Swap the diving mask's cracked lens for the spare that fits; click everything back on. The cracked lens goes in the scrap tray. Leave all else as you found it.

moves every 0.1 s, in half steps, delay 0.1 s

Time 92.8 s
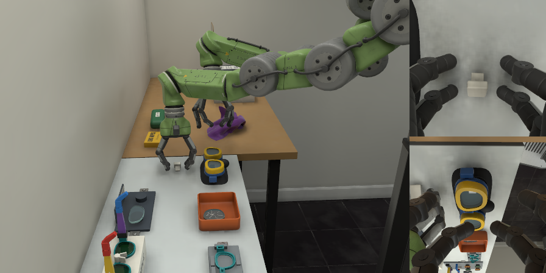C524 R506611529503591458600500507082t518451647i518549647m482521647r482488646e579564535 L477635505502598479400500491043t518530646i518471646m482470646r482530646e536557473

Lt500508500i500493500m500505500r500495500
Lt500519500i500480500m500513501r500487501
Lm500513501r500487501
Lt500511500i500487500m500514500r500486500
hold
Lm500510498r500491498
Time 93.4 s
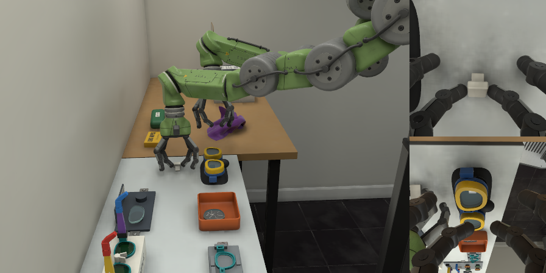C524 R506611529503591458600500507082t518451647i518549647m482521647r482488646e579564535 L477635505502598479400500491081t518549647i518452646m482483648r482517648e536557473

Lm500515497r500488497
Lm500515496
Lr500487497
Lr500487496
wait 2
L503474495
L503448495504500501500
L511428495509500502500
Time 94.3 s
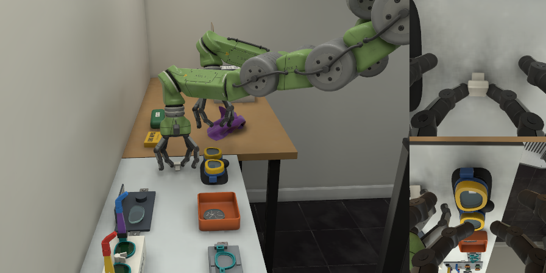C524 R506611529503591458600500507082t518451647i518549647m482521647r482488646e579564535 L476631505502598480400500491082t518549647i518451647m482484649r482517649e537557471

L525424491513500501500
L548440485515500500500
L571464478516500500500
L586484474516502500500
L590494473515502500500e575546448
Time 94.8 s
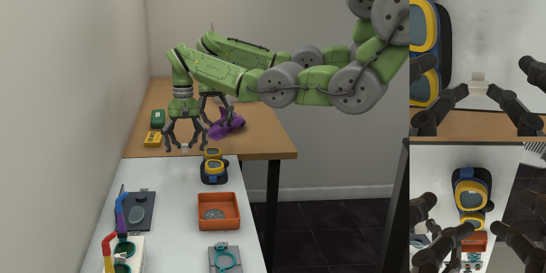C524 R506611529503591458600500507082t518451647i518549647m482521647r482488646e579564535 L488617502500600493400499491082t518549647i518451647m482484649r482517649e553565460

L577504479510500497500
L556510485505500496500
L529510492
hold
hold
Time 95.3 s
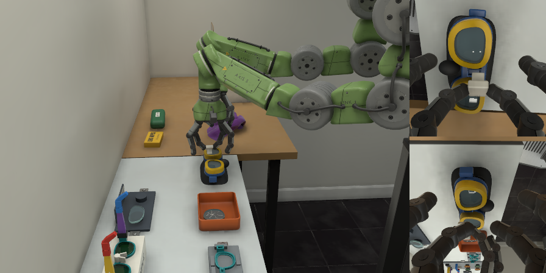C524 R506611529503591458600500507082t518451647i518549647m482521647r482488646e578564535 L502618498500600500400500492082t518549647i518451647m482484649r482517649e563570453

hold
L503504497519500501500
L507510496540502503500
L508512492549504503500
L506510492547504504500
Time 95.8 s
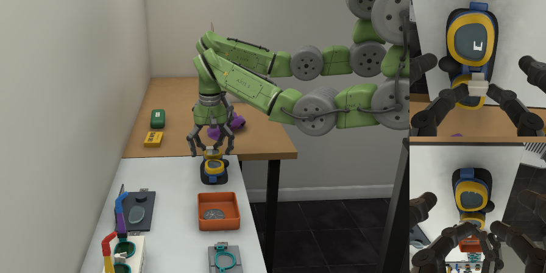C524 R506611529503591458600500507082t518451647i518549647m482521647r482488646e578564535 L503620499499598518400500493082t518549647i518451647m482484649r482517649e568576445

L502512493546502502500
L501514496546502502500
L501518498538502502500
L503524497528502503500
L503522497515500502500
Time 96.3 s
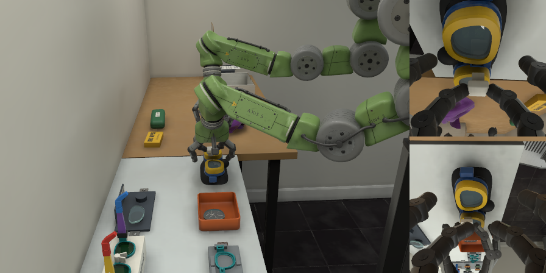C524 R506611529503591458600500507082t518451647i518549647m482521647r482488646e578564535 L503623499498584554400501496082t518549647i518451647m482484649r482517649e575584436

L504516499
L502510501
L502512499
L502510499
L502508499
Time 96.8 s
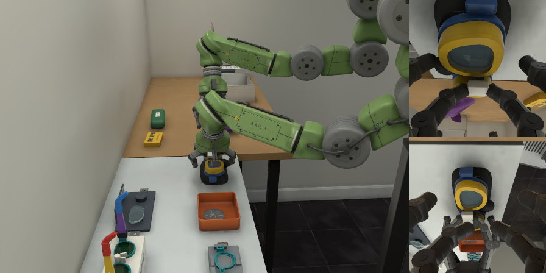C524 R506611529503591458600500507082t518451647i518549647m482521647r482488646e578564535 L503628499498582558400501496082t518549647i518451647m482484649r482517649e576586436

hold
hold
hold
Lm500489500r500509500
Lm500486500r500513500
Lm500486499r500515500
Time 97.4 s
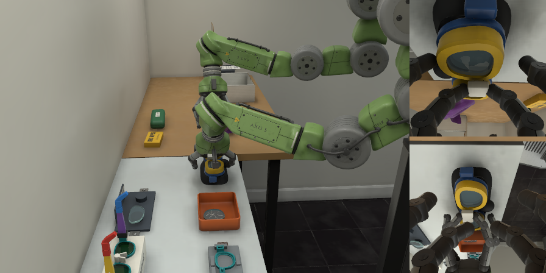C524 R506611529503591458600500507082t518451647i518549647m482521647r482488646e578564535 L503628499498582558400500496082t518549647i518451647m482481648r482520649e576586436

Lm500493499r500506499
Lm500501499r500498499
Lm500504499r500495498
Lm500504499
hold
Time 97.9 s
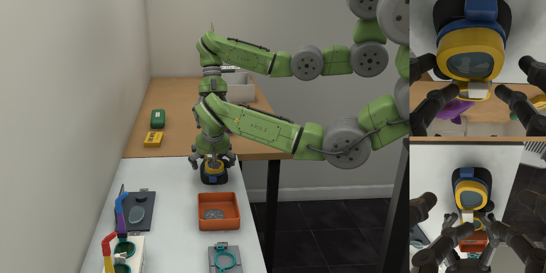C524 R506611529503591458600500507082t518451647i518549647m482521647r482488646e578564535 L503629499498582558400500496082t518549647i518451647m482473647r482526647e576586436

hold
L500484500492500500500m500501500
L498468501484500500500
L497466503468502498500
L497472505456502498500
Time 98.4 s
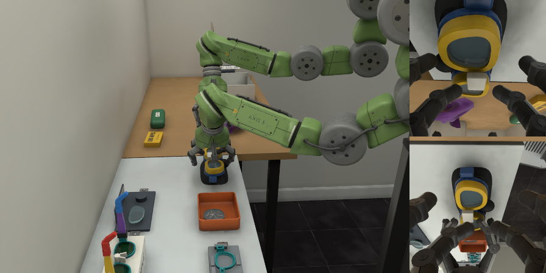C524 R506611529503591458600500507082t518451647i518549647m482521647r482488646e578564535 L502624499499588547400500496082t518549647i518451647m482475647r482525647e573582438

L495474505452500499500
L493476506452500499500
L491476505452502499500
L490476503454502498500
L496482501471500500500
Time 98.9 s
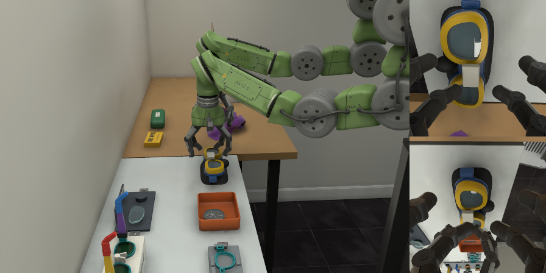C524 R506611529503591458600500507082t518451647i518549647m482521647r482488646e578564535 L500618499500600504400500497082t518549647i518451647m482475647r482525647e562571452

hold
hold
hold
hold
L491510498
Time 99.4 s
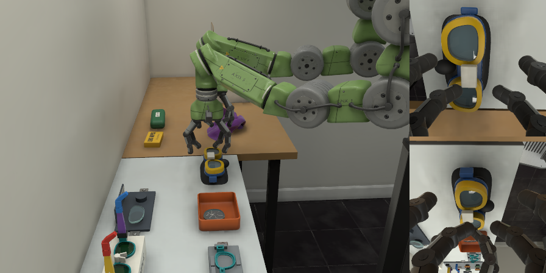C524 R506611529503591458600500507082t518451647i518549647m482521647r482488646e578564535 L500617499500600500400500497082t518549647i518451647m482475647r482525647e561570454

L483520498
L489524499
L498522499
L501522498
L503524497
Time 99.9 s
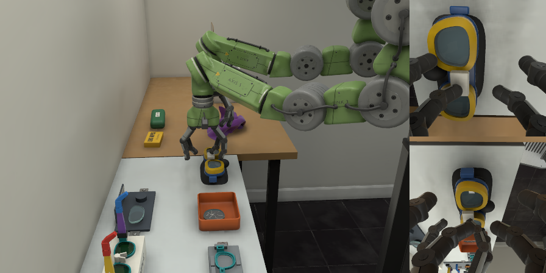C524 R506611529503591458600500507082t518451647i518549647m482521647r482488646e578564535 L497623499500600500400500497082t518549647i518451647m482475646r482525647e559571454

L503532497
L501540496m500500502
L501538496m500499504
Lm500504504
L499522496m500508503
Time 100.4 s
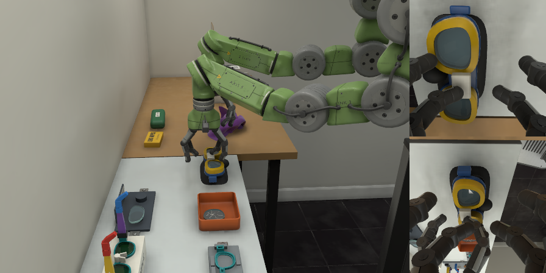C524 R507610528503591458600500507082t518451647i518549647m482521647r482488646e578564535 L498624499500600502400500498082t518549647i518451647m482477643r482525647e559572454

L499508496m500510503
L499492496m500511503
L501476498m500509503
L512462499m500500503
L527456499m500492501
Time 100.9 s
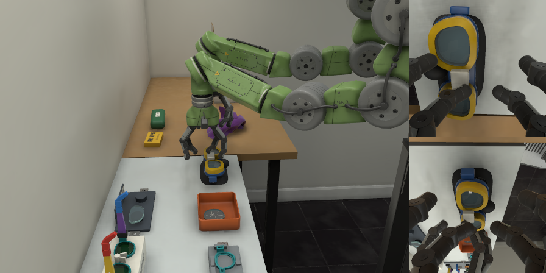C524 R505611529503591458600500507082t518451647i518549647m482521647r482488646e578564535 L498620499500600500400500497082t518549647i518451647m482486648r482525647e560570454

L532458497m500491499
L529462498m500493499
L516478498m500495499
hold
L498500501
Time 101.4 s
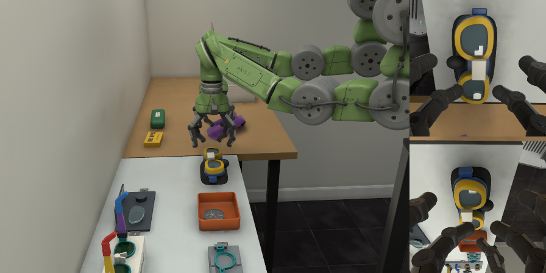C524 R506611529503591458600500507082t518451647i518549647m482521647r482488646e578564535 L503612499500600500400500497082t518549647i518451647m482476647r482525647e563567453

hold
Rt500508500i500492500m500520500r500480502 L502498493t500494500i500506500m500481500r500518500
Rt500502500i500498500m500525500r500465501 L510488468t500499500i500501500m500476500r500524500
Rt500495500i500504500m500527500r500463501 L515478442t500505500i500495500m500475500r500525500
Rt500491500i500508500m500518499r500475499 L514476432
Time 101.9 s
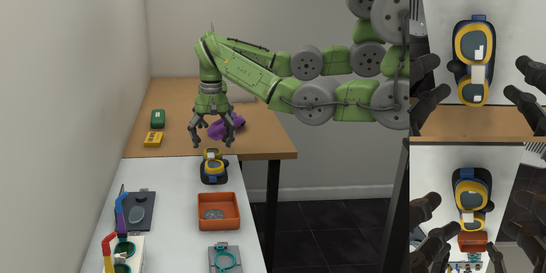C524 R506611529503591458600500507078t518453647i518547647m482543647r482459648e578564535 L504610493500600500400500497080t518548647i518452647m482454647r482546647e565567449

L512478439
Rr500495499 L506488463
L503496487
hold
hold
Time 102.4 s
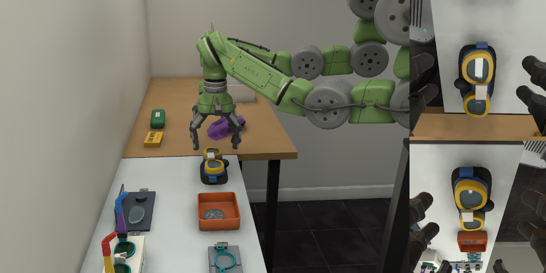C524 R506611529503591458600500507090t518447647i518552647m482553646r482447646e578564535 L505607485500600500400500497089t518553647i518447647m482447647r482553647e568566445

hold
hold
hold
R503496497 L503500497
hold
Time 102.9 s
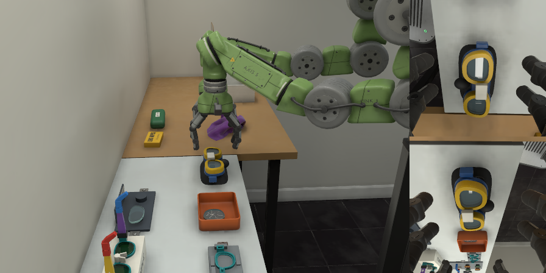C524 R506610529503591458600500507090t518447647i518553647m482553646r482447646e578564535 L505607485500600500400500497089t518553647i518447647m482447647r482553647e568566445

hold
hold
hold
hold
hold
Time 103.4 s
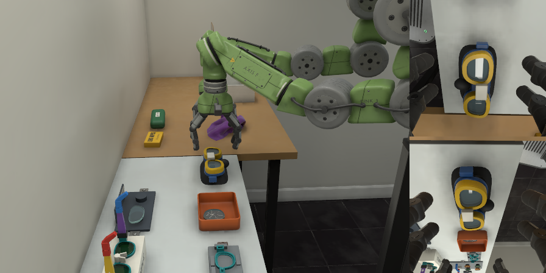C524 R506610529503591458600500507090t518447647i518553647m482553646r482447646e579564535 L505607485500600500400500497089t518553647i518447647m482447647r482553647e568566445

hold
hold
hold
hold
hold
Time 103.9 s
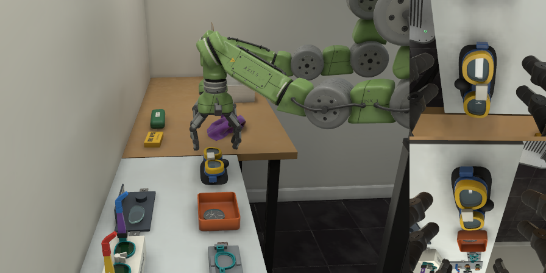C524 R506610529503591458600500507090t518447647i518553647m482553646r482447646e579564535 L505607485500600500400500497089t518553647i518447647m482447647r482553647e568566445

done
